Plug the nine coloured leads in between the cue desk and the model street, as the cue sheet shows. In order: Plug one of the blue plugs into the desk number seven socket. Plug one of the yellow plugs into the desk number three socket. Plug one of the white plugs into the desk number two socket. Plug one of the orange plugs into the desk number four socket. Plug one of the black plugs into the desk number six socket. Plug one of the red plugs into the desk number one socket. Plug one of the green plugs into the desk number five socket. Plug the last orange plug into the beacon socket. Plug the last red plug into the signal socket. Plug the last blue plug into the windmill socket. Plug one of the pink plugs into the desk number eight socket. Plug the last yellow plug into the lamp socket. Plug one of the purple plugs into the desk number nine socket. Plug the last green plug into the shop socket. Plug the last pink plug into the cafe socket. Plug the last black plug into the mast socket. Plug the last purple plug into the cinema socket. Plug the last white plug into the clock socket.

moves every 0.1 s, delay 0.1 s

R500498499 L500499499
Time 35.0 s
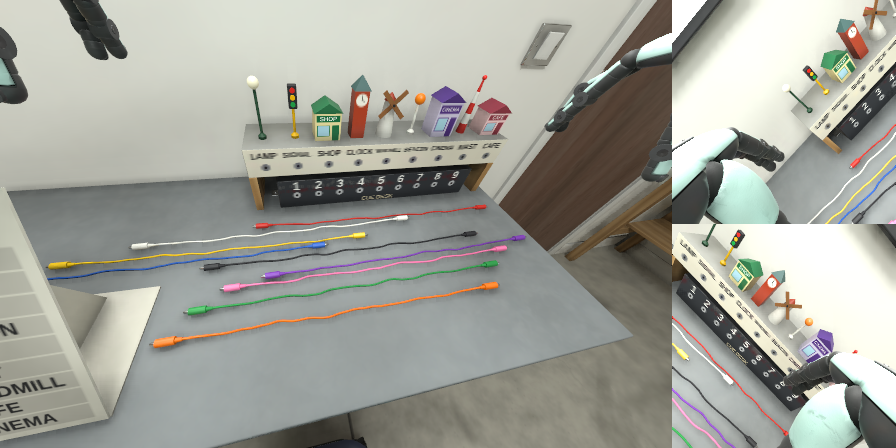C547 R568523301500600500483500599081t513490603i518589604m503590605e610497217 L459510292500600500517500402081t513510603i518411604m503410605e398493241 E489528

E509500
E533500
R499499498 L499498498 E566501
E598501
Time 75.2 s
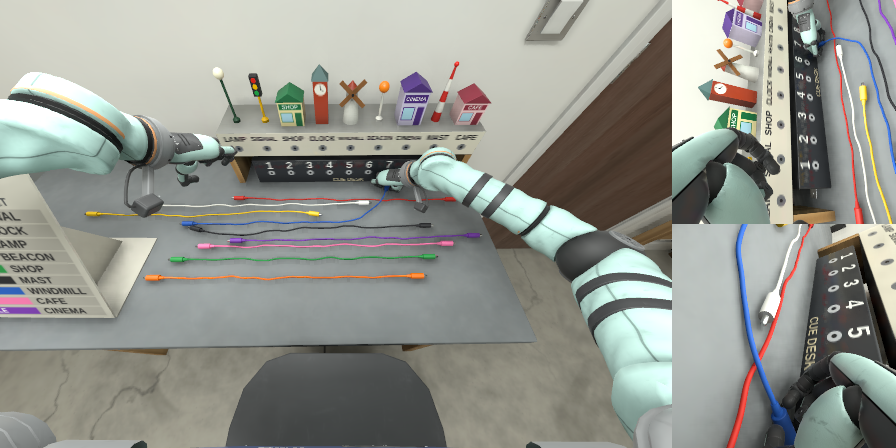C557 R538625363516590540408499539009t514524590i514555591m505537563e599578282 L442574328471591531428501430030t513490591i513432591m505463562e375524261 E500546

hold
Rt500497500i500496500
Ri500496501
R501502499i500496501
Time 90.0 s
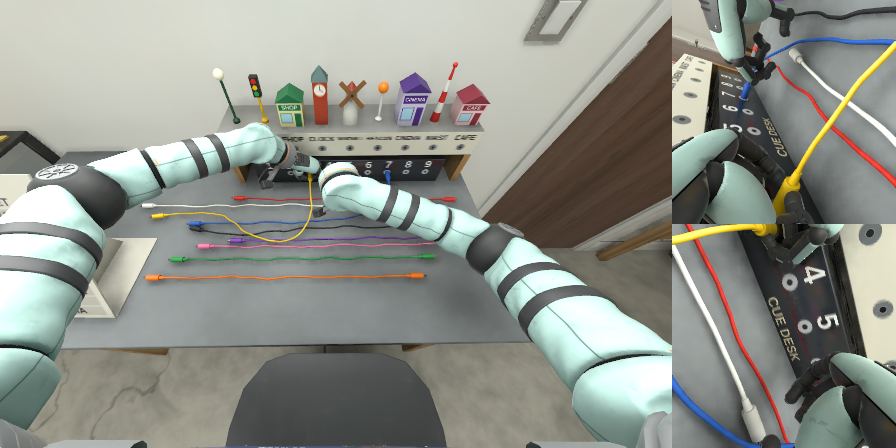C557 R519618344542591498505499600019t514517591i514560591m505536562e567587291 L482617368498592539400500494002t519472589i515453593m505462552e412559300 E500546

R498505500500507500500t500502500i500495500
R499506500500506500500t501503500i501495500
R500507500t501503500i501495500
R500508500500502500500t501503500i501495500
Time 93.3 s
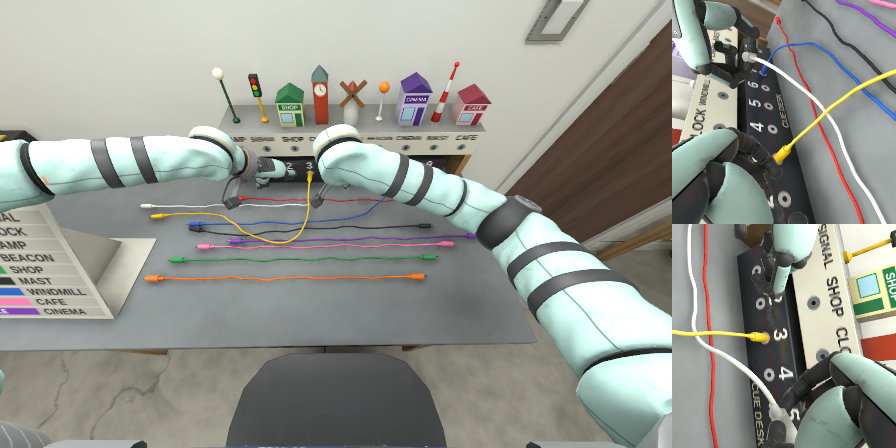C557 R502598346535591521448500586002t514527590i516546592m505538552e568574297 L460606350483591537410500457022t514485591i514436591m505464562e389543285 E500546

R465499504499473501500 L456501478500476501500
R465503504499473502500 L456502479500476501500
R467508504499474502500 L456504480500477501500
R470512505499474502500 L457505481500477501500
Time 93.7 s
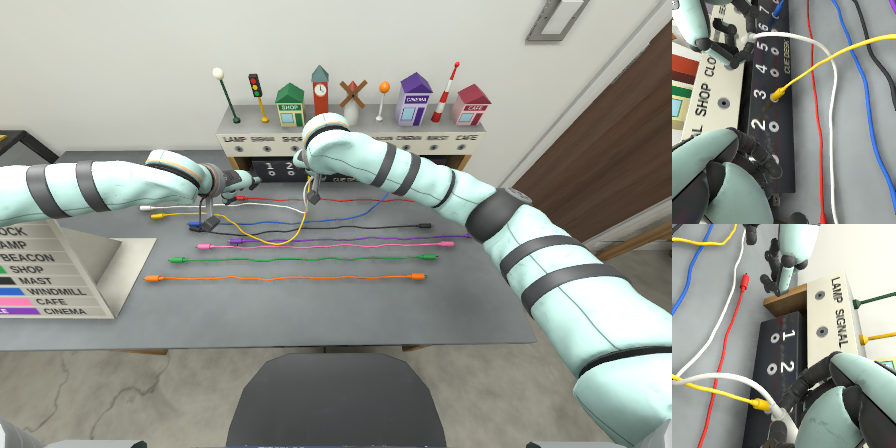C557 R486598349523592531419501558002t514528590i516547592m505538552e563572298 L440606341471591529430501428022t514485591i514436591m505464562e378542273 E500546

R474517506499473501500 L458508482500477501500
R477520507499473501500 L460510483500477502500
R481524509499475501500 L463513484500479502500
R486526512499479501500 L468516485500483501500
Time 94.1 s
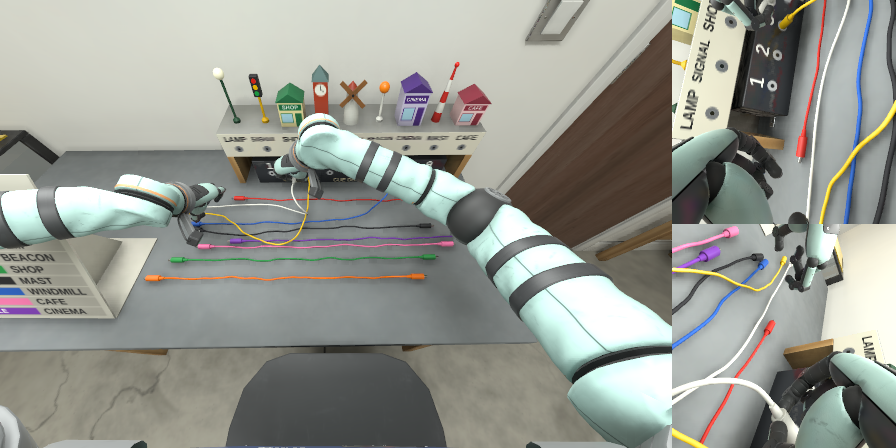C557 R473606353509593536402501521002t513528590i516547592m505538552e556572298 L421610333462591518459501409022t514485591i514436591m505464562e372541263 E500546

R491524513499487501500 L478514489500490501500
R496520512 L488510494
R499512508 L496505497
R501505505 L500500498499500500500
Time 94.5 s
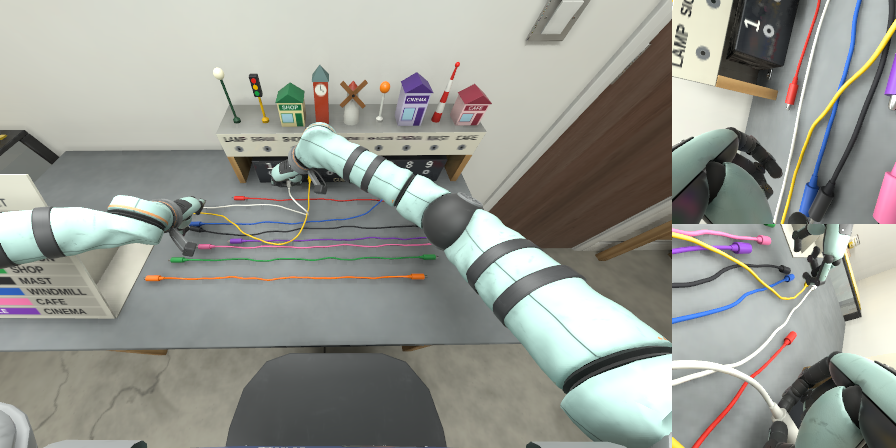C557 R468616359501593536400501500002t513528590i516547592m505538552e546574297 L410616329459590512475501403022t514485591i514436591m505464562e371542259 E500546

R502500503t504513494i502486491
R501499501t503509496i501490494 L501498499500500500500
Rt503506498i501492496
R501498499i500492495
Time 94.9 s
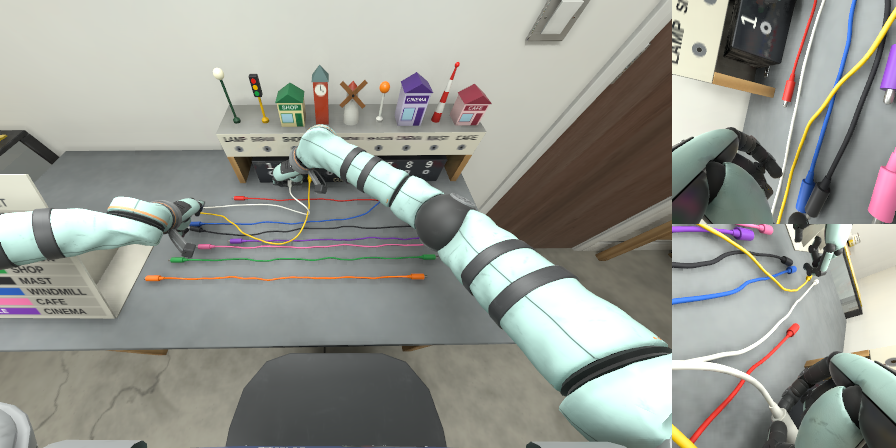C557 R468618361501593536400500500002t514528590i517547592m505538552e543573296 L409617328459591511475500403022t514485591i514436591m505464562e370542259 E500546

hold
hold
hold
hold
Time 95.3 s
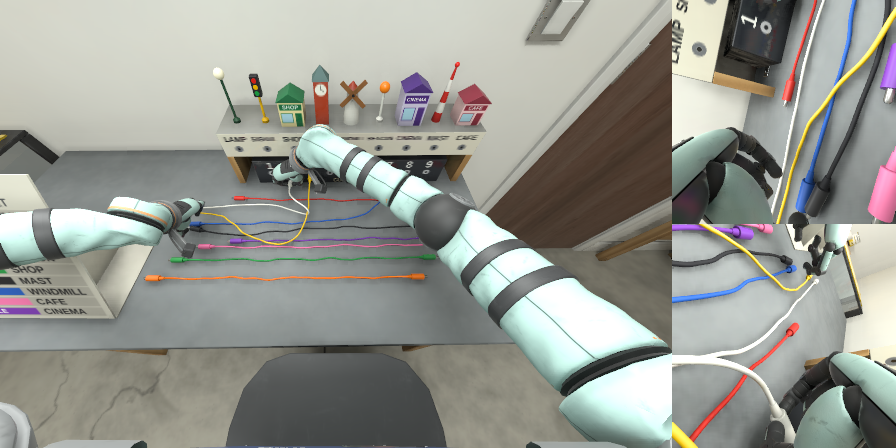C557 R468618361501593536400500501003t515527590i515547592m505538552e543573296 L409617328459591511475500403022t514485591i514436591m505464562e370542259 E500546

R502498498
R503497497
hold
hold
